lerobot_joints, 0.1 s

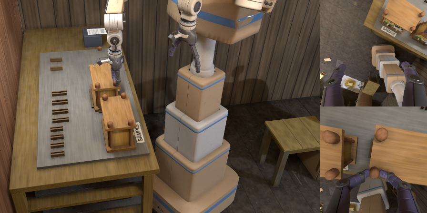R joints 77 5 -105 57 -69 -3 -106, 441 -147 169, 1 -1 -100, -36 -93 0, 18, tips 0 -16 146, 0 19 146. L joints 115 26 -100 110 -84 21 -97, 360 197 418, 0 0 -100, 0 -100 0, 126, tips 0 75 146, 0 -74 147. Torso joints 747. Base. Camera 1336 1091 1205, -55 -57 -61, -74 67 4
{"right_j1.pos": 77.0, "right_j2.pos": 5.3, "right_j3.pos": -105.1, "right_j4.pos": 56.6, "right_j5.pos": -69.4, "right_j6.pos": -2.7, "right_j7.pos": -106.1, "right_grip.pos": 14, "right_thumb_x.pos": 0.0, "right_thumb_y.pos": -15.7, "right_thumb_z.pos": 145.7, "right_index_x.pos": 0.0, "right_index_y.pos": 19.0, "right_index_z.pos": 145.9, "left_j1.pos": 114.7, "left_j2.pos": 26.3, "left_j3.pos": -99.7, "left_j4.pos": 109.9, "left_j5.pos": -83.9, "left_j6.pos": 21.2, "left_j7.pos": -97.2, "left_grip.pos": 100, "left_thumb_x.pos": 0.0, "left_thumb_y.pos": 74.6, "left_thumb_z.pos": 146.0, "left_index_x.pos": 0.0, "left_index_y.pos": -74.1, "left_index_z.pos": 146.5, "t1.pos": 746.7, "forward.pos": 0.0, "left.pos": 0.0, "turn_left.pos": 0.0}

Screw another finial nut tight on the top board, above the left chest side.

{"right_j1.pos": 74.4, "right_j2.pos": 6.2, "right_j3.pos": -98.5, "right_j4.pos": 55.3, "right_j5.pos": -72.4, "right_j6.pos": -7.8, "right_j7.pos": -82.6, "right_grip.pos": 3, "right_thumb_x.pos": 0.0, "right_thumb_y.pos": -3.6, "right_thumb_z.pos": 140.7, "right_index_x.pos": 0.0, "right_index_y.pos": 0.8, "right_index_z.pos": 138.9, "left_j1.pos": 114.8, "left_j2.pos": 26.3, "left_j3.pos": -99.7, "left_j4.pos": 109.8, "left_j5.pos": -83.9, "left_j6.pos": 21.2, "left_j7.pos": -97.2, "left_grip.pos": 100, "left_thumb_x.pos": 0.0, "left_thumb_y.pos": 74.6, "left_thumb_z.pos": 146.0, "left_index_x.pos": 0.0, "left_index_y.pos": -74.1, "left_index_z.pos": 146.5, "t1.pos": 746.6, "forward.pos": 0.0, "left.pos": 0.0, "turn_left.pos": 0.0}
